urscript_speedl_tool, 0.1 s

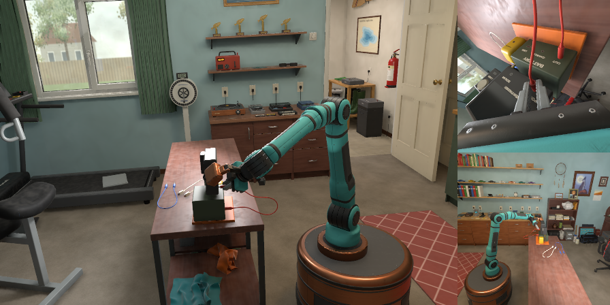R -43 582 1354, -56 59 58, 2 71 -71, 11. Base. Camera 734, -2 31 95, 100 5 0

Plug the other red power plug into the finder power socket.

speedl(in_tool([-0.015, 0.000, 0.011, 0.00, 0.00, 0.00]), a=5)
rq_move(255)
set_base([0.000, 0.000, 0.00])
